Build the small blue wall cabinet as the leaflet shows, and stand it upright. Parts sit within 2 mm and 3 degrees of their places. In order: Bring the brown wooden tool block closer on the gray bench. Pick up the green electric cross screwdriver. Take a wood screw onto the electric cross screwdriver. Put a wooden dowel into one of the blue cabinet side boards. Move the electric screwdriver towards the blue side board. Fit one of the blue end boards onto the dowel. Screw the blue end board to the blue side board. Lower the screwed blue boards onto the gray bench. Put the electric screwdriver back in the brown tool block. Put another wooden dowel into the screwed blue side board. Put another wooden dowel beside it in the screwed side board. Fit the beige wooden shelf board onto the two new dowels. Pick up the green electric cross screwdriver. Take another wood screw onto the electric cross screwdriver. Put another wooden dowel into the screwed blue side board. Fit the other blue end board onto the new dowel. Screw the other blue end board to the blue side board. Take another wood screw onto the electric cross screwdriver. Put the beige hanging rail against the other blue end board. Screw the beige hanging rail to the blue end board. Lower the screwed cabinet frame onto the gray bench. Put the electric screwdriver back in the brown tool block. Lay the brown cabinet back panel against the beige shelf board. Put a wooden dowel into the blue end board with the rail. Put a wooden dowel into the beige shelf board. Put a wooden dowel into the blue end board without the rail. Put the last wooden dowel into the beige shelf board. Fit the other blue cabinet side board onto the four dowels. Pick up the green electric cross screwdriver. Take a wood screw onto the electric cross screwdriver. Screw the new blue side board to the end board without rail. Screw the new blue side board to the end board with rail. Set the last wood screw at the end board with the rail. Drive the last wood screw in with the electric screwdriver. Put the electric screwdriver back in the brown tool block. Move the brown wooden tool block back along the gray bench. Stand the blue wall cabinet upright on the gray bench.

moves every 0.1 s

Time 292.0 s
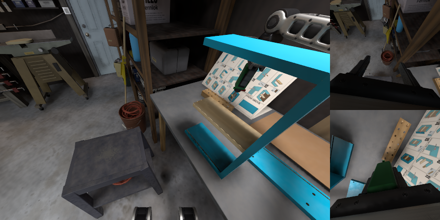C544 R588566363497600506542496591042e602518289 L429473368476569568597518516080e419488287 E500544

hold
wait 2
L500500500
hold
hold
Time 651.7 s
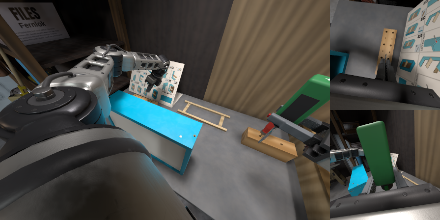C544 R570550301445500584584499555042e604566184 L473604402454588505551522583002e451536347 E550544

L537466461482507497500
L536466460482508497500
L535467459482508496500
L534468457482508495500
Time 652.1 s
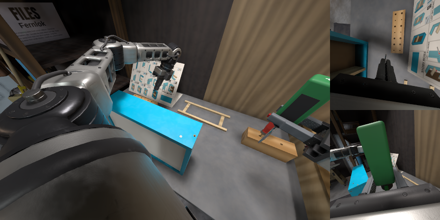C544 R570550301445500584584499555042e604566184 L486591387457590490560537571002e454531347 E550544

L533468455482508495500e510487501
L531468454482508495500e512479501
L531469453482508494500e512476500
L530470451482508493500e510474498
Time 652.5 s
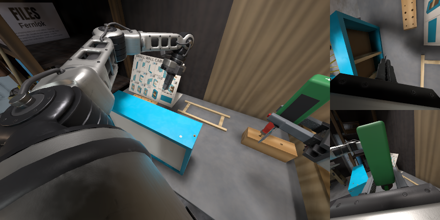C544 R570550301445500584584499555042e604566184 L499578368462588472571547552002e457524348 E550544

L529471449482508493500e509476497
L527473448482507491500e506485498
L526475447482507490500
L524478445482507489500
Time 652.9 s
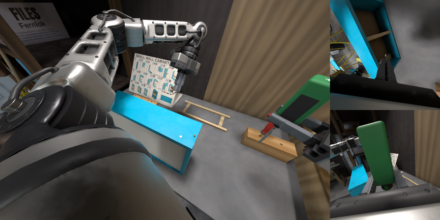C544 R570551301445500584584499555042e604566184 L512565344470583453584547528002e460517347 E550544

L523481445482508488500
L520486446483507486500
L517490447483506485500
L512496449484505483500
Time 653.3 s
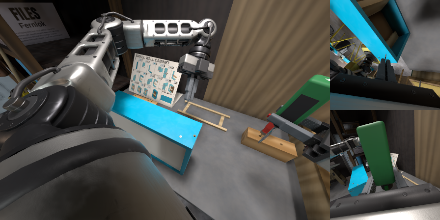C544 R570551301445500584584499555042e604566184 L520560321480575437594533508002e460518347 E550544

L510501451485505482500
L507506455487504482500
L504510459488503482500
L501510468490502484500
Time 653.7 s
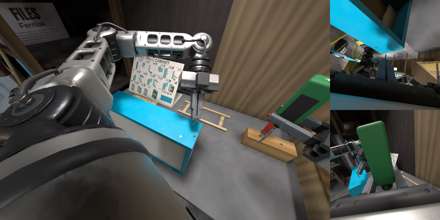C544 R570551301445500584584499555042e604566184 L522563303493566425600508498002e454524347 E550544

L500509478493502488500
L501505489
L501502496499500498500
hold
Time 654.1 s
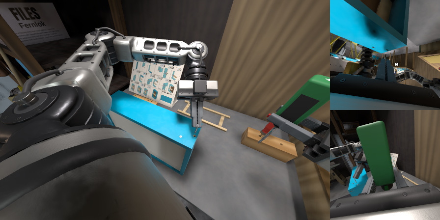C544 R570551301445500584584499555042e604566184 L522564299498563422600500497002e451526347 E550544

hold
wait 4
L500502500500500499500
L500504500
L500505500500500498500
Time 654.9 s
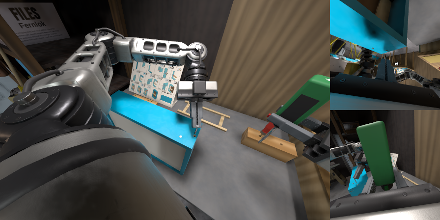C544 R570551301445500584584499555042e604566184 L522565299498563422600499497002e451527347 E550544

L501505500500500498500
L501505500
L500506500500500499500
L500506500
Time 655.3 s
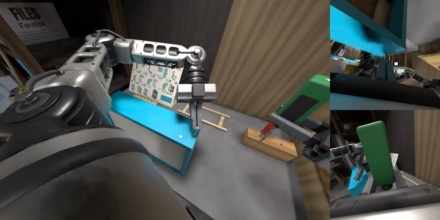C544 R570551301445500584584499555042e604566184 L523568299500563422600497497002e451528347 E550544

L500506500
L500506500
L500505500
L500503500
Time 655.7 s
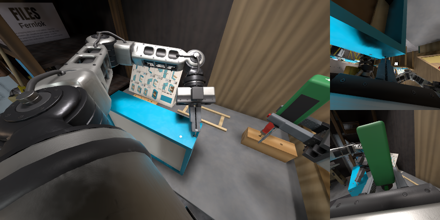C544 R570551301445500584584499555042e604566184 L523570299500563422600497497002e451528347 E550544

L500502500
hold
hold
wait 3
L499501500
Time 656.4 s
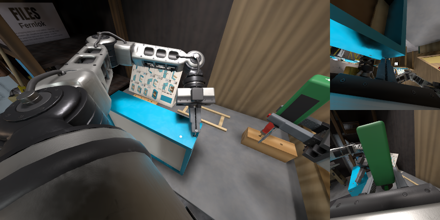C544 R570551301445500584584499555042e604566184 L523571299500563422600497497002e451529347 E550544

L499502500
L500502500
L500501500500500500517
hold
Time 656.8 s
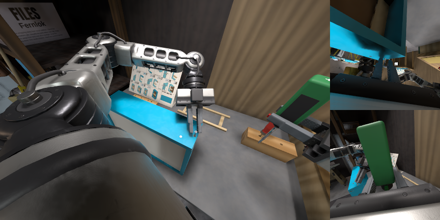C544 R570551301445500584584499555042e604566184 L523571299500563422600496497019e451529347 E550544

hold
hold
hold
L500497503
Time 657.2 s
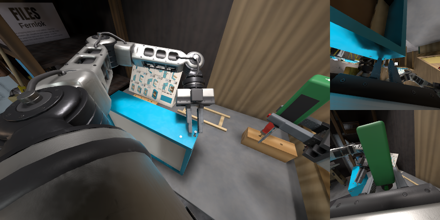C544 R570551301445500584584499555042e604566184 L523571299500563422600496497019e451529347 E550544

L500494507
L502490512501501498500
L504487515501504495507
L509485515503509489500
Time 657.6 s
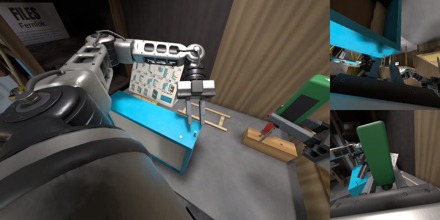C544 R570551301445500584584499555042e604566184 L523567303500563423600493495026e451528347 E550544

L513485513505513484506
L515486511506515481500
L516487510507516480506
L516488508508517480500
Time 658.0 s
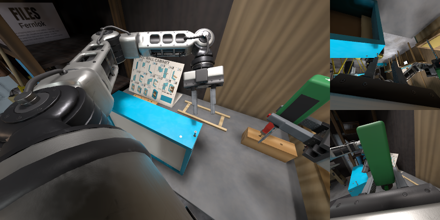C544 R570551301445500584584499555042e604566184 L530561309502570429589466469038e456526348 E550544

L516488506509517481506
L515489505510517482500
L515489503510517483505e513491500
L515490502511518484500e515488499
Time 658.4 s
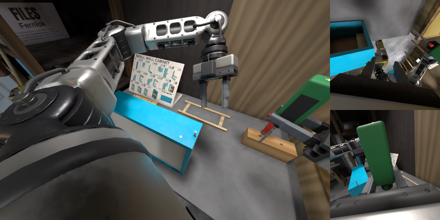C544 R570551301445500584584499555042e604566184 L537556311505579439566452443049e462523348 E550544

L515490501511519484506e515490499
L515491500511519485500
L515491499512519486506
L514492499513520488500
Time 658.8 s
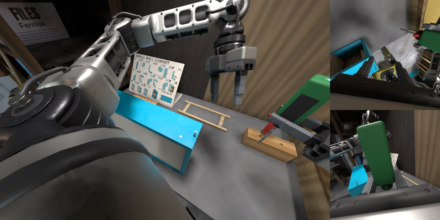C544 R570550301445500584584499555042e604566184 L543552311507586450539452422061e469519347 E550544

L514492498513520489506
L515492497512521489500
L514492497512521490503
L514492497513522492500
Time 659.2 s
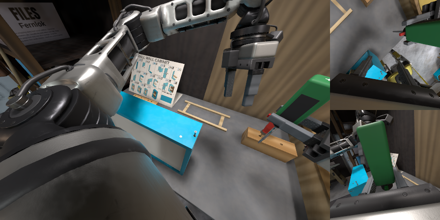C544 R570551301445500584584499555042e604566184 L550549310507594467501467406070e477516346 E550544

L514493497513522493500
L514493496512523494500
L514493496511523495500
L514493497511524496500
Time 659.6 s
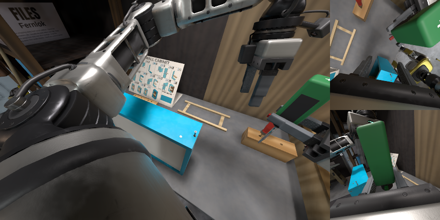C544 R570551301445500584584499555042e604566184 L556546308507598481466485407070e486512343 E550544

L513493497511524497500
L513493498510524498500
L513494498510525500500e520489488
L513494499509525501500
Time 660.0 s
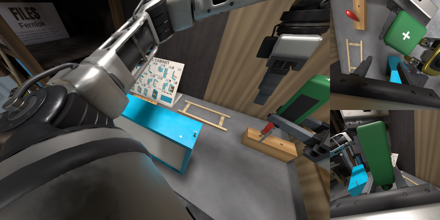C544 R570551301445500584584499555042e604566184 L561543307503600494434498425070e494508339 E550544

L513494500507524502500e517488487
L510495500505520502500e511487489
L507496500503515501500e507490492
L503498500502508501500
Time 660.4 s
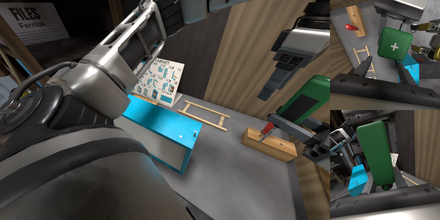C544 R570551301445500584584499555042e604566184 L565541308501600500417500444070e500504334 E550544

hold
L500500500500500500500
hold
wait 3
L502500496
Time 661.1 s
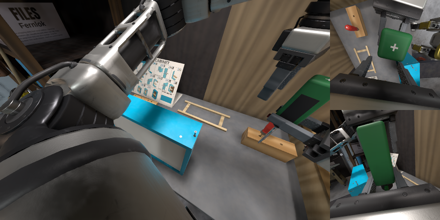C544 R570551301445500584584499555042e604566184 L566541308500600501416500446070e500503334 E550544

L506500491
L510501485
L512502481499500499500
L513503480
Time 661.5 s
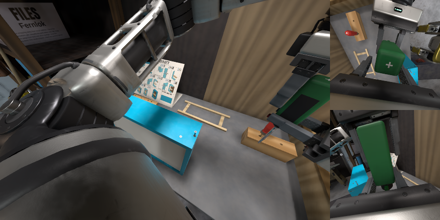C544 R570551301445500584584499555042e604566184 L570541301501600500416500446070e505503331 E550544

L512505482
L509508487
L505510492
L502509495
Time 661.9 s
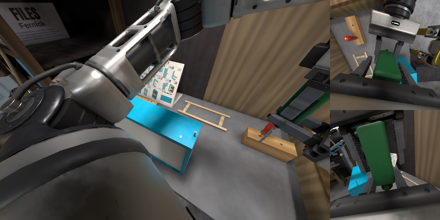C544 R570551301445500584584499555042e604566184 L573545296501600500416500446070e509504328 E550544

L501506497
hold
hold
L500500500500499500460
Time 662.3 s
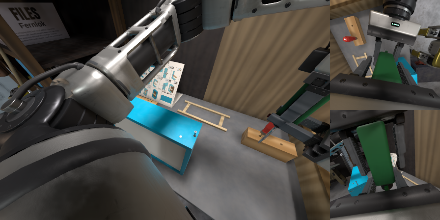C544 R570551301445500584584499555042e604566184 L573546295501600500416500446070e510505328 E550544

L500500500500499500460
L500500500500500500460
L500500500500500500490
L500500500500500500490
L500500500500500500490
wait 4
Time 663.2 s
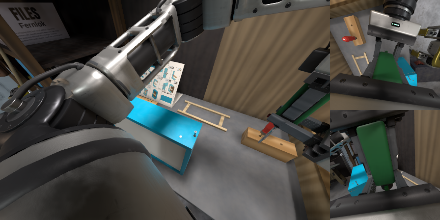C544 R570551301445500584584499555042e604566184 L574546295500600499416500445042e510505328 E550544

R500499500500500500540
R500499500500500500540
R500500500500500500537
R500501499
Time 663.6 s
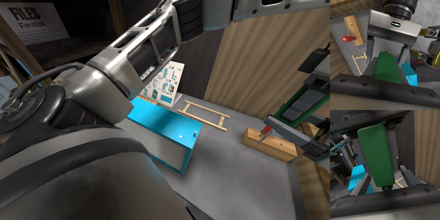C544 R570550301445500584584499555082e604566184 L574546295500600499416500445042e510505328 E550544

L500498500
hold
hold
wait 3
L497498504
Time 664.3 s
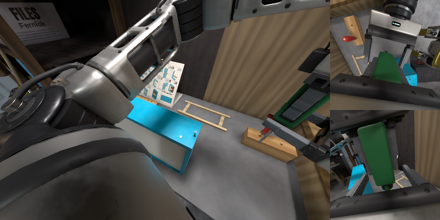C544 R570550301445500584584499555096e604566184 L574546295500600499416500445042e510505328 E550544

L492495512
L484491519
L476486522
L469482517
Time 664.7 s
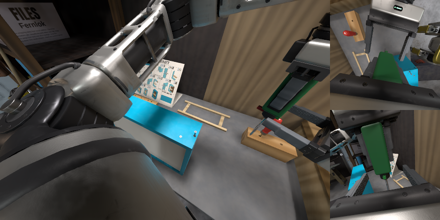C544 R570550301445500584584499555096e603566184 L567543302501600499416500445042e503504333 E550544

L462480506e468489512
L459481497e465481508
L457483493e465483506
L456486491e467489506
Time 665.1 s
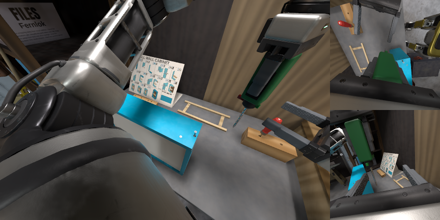C544 R570550301445500584584499555096e604566184 L550535303501600500416501445042e488498337 E550544

L456488490
L455489490
L455491491
L460494493500500501500
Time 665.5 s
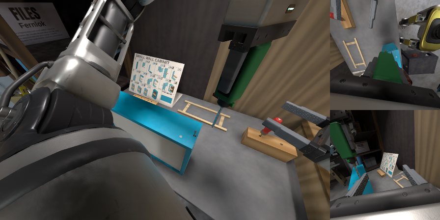C544 R570550301445500584584499555096e604566184 L534531299501600500416501445042e475497340 E550544

L469498495
L480500497
hold
hold
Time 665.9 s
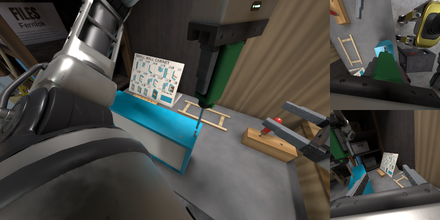C544 R570550301445500584584499555096e604566184 L522531298500600500416500445042e468498341 E550544

R500500500
hold
hold
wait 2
L500501500
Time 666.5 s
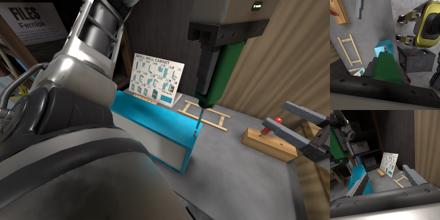C544 R570550301445500584584499555096e604566184 L522531298500600500416500445042e468498341 E550544

L500503500
L500504501
L500505501
L500506501
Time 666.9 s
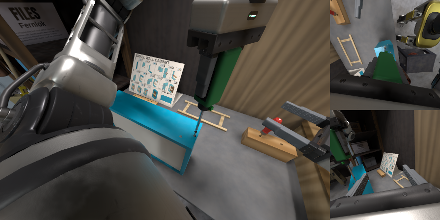C544 R570550301445500584584499555096e604566184 L522533298500600500416500445042e468499341 E550544

L500505500
L500504500
L500504500
L500505500
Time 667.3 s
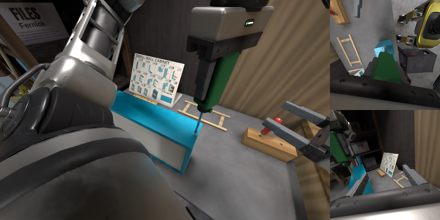C544 R570550301445500584584499555096e604566184 L522534298500600500416500445042e468500342 E550544

hold
L500506500
hold
hold
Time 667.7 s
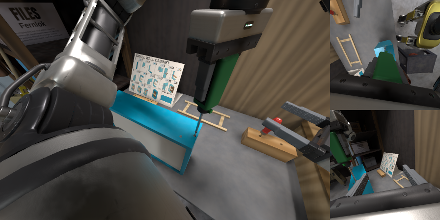C544 R570550301445500584584499555096e604566184 L522535298501600500417500445042e468500342 E550544

hold
hold
hold
hold
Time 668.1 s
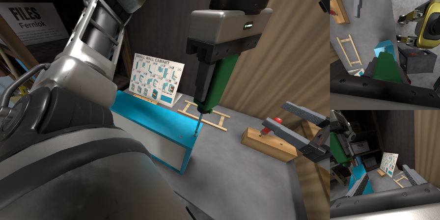C544 R570550301445500584584499555096e604566184 L522535298501600500417501445042e468500342 E550544

hold
hold
hold
hold
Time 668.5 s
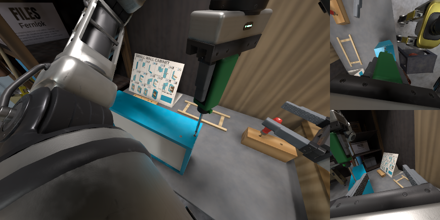C544 R570550301445500584584499555096e604566184 L522535298501600500417501445042e468500342 E550544

hold
hold
hold
hold
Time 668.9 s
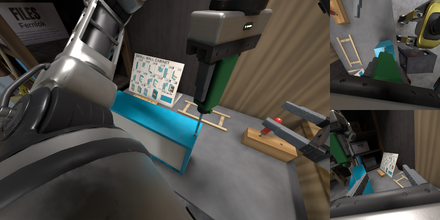C544 R570550301445500584584499555096e604566184 L522535298501600500417500445042e468500342 E550544

hold
hold
hold
hold
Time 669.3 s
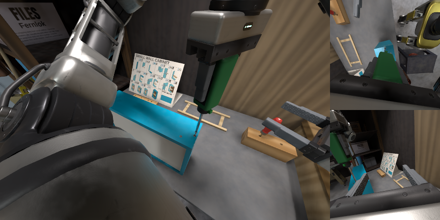C544 R570550301445500584584499555096e604566184 L522535298501600500417500445042e468500342 E550544

hold
hold
hold
hold
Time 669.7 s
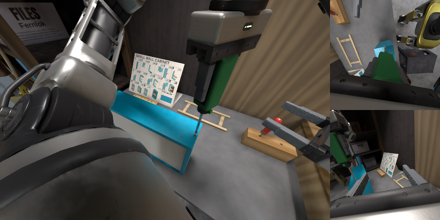C544 R570550301445500584584499555096e604566184 L522535298501600500417500445042e468500342 E550544

hold
hold
hold
hold
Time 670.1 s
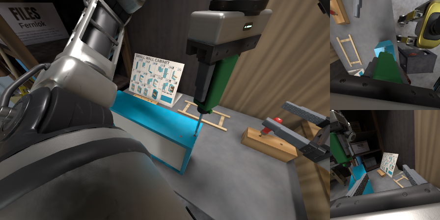C544 R570550301445500584584499555096e604566184 L522535298501600500417500445042e468500342 E550544

hold
hold
hold
hold
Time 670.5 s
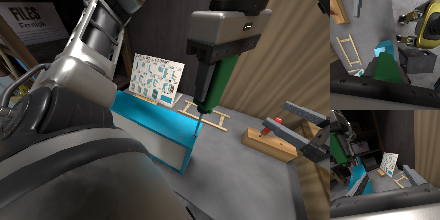C544 R570550301445500584584499555096e604566184 L522535298501600500417500445042e468500342 E550544

hold
hold
hold
hold
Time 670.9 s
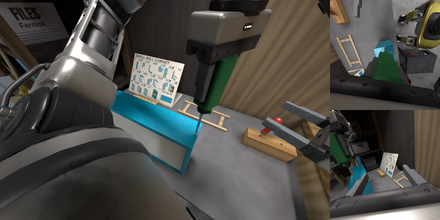C544 R570550301445500584584499555096e604566184 L522535298501600500417500445042e468500342 E550544

hold
hold
hold
hold
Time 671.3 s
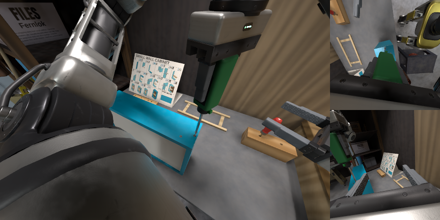C544 R570550301445500584584499555096e604566184 L522535298501600500417500445042e468500342 E550544

hold
hold
hold
hold
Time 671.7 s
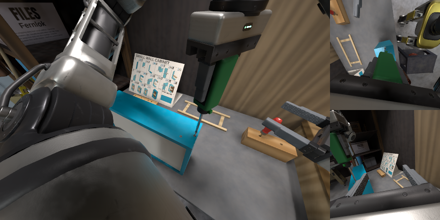C544 R570550301445500584584499555096e604566184 L522535298501600500417500445042e468500342 E550544

L499504501
L499507501
L499509500
L500510500
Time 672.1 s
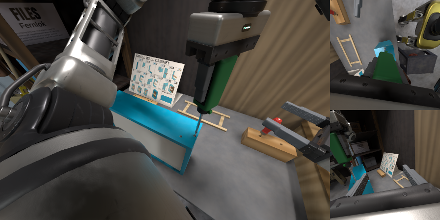C544 R570550301445500584584499555096e604566185 L522535298501600500417501445042e468501342 E550544

L500511501
hold
hold
L500511501
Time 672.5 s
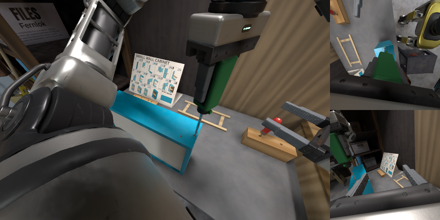C544 R570550301445500584584499555096e604566185 L523536298501600500417501445042e468501342 E550544

hold
hold
L499511501
hold
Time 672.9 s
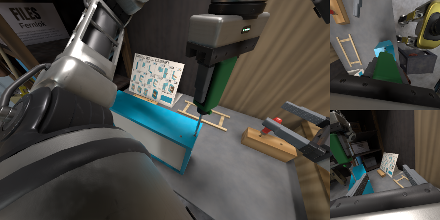C544 R570550301445500584584499555096e604566185 L522536298501600500417501444042e468501342 E550544

hold
L500510501
hold
hold
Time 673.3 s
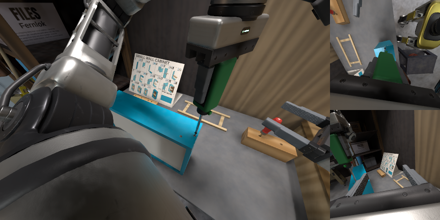C544 R570550301445500584584499555096e604566185 L522536298501600500417501444042e468501342 E550544

hold
L500510500
hold
L499511501
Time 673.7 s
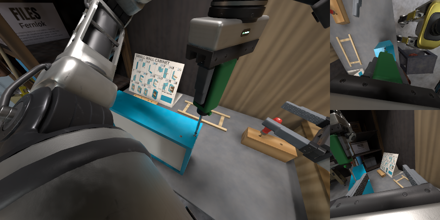C544 R570550301445500584584499555096e604566185 L523537298501600500417501444042e468501342 E550544

hold
L500511501
hold
L500511501
